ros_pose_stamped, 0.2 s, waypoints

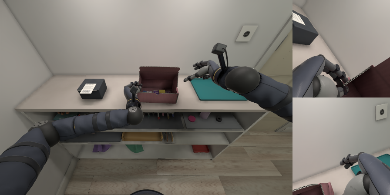R 564 -250 1008, 61 49 -62, 73 -66 18, 91, tips 15 -6 124, 24 100 125, 6 100 126, -10 40 66, -22 39 60. L 624 -5 912, 82 -56 -13, -56 -83 1, 2, tips 15 -37 124, 23 -55 125, 6 -54 126, -10 -42 58, -22 -41 53. Base. Head -5 43. Camera 132 -7 1269, 73 -6 -68, -8 -100 0
right_pose: {position: {x: 0.5637, y: -0.2503, z: 1.0080}, orientation: {x: -0.808, y: -0.399, z: -0.423, w: 0.096}}
right_gripper: {position: 0.0915}
right_thumb: {thumb_x: 0.0151, thumb_y: -0.0065, thumb_z: 0.1244}
right_index: {index_x: 0.0240, index_y: 0.1000, index_z: 0.1251}
right_middle: {middle_x: 0.0063, middle_y: 0.1001, middle_z: 0.1256}
right_ring: {ring_x: -0.0097, ring_y: 0.0402, ring_z: 0.0662}
right_little: {little_x: -0.0216, little_y: 0.0393, little_z: 0.0599}
left_pose: {position: {x: 0.6238, y: -0.0049, z: 0.9116}, orientation: {x: 0.720, y: -0.218, z: 0.628, w: 0.200}}
left_gripper: {position: 0.0024}
left_thumb: {thumb_x: 0.0152, thumb_y: -0.0370, thumb_z: 0.1243}
left_index: {index_x: 0.0232, index_y: -0.0545, index_z: 0.1254}
left_middle: {middle_x: 0.0063, middle_y: -0.0542, middle_z: 0.1257}
left_ring: {ring_x: -0.0097, ring_y: -0.0422, ring_z: 0.0582}
left_little: {little_x: -0.0218, little_y: -0.0408, little_z: 0.0532}
base: {forward: 0.0000, left: 0.0000, turn_left: 0.000}
head: {pan: -0.079, tilt: 0.746}

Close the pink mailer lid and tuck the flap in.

right_pose: {position: {x: 0.5708, y: -0.2492, z: 1.0286}, orientation: {x: -0.812, y: -0.453, z: -0.359, w: 0.086}}
right_gripper: {position: 0.0918}
right_thumb: {thumb_x: 0.0152, thumb_y: -0.0064, thumb_z: 0.1244}
right_index: {index_x: 0.0239, index_y: 0.1008, index_z: 0.1256}
right_middle: {middle_x: 0.0063, middle_y: 0.1002, middle_z: 0.1256}
right_ring: {ring_x: -0.0097, ring_y: 0.0402, ring_z: 0.0663}
right_little: {little_x: -0.0212, little_y: 0.0393, little_z: 0.0591}
left_pose: {position: {x: 0.6242, y: -0.0051, z: 0.9082}, orientation: {x: 0.723, y: -0.219, z: 0.624, w: 0.199}}
left_gripper: {position: 0.0000}
left_thumb: {thumb_x: 0.0144, thumb_y: -0.0423, thumb_z: 0.1232}
left_index: {index_x: 0.0226, index_y: -0.0509, index_z: 0.1238}
left_middle: {middle_x: 0.0058, middle_y: -0.0490, middle_z: 0.1233}
left_ring: {ring_x: -0.0099, ring_y: -0.0419, ring_z: 0.0574}
left_little: {little_x: -0.0212, little_y: -0.0407, little_z: 0.0525}
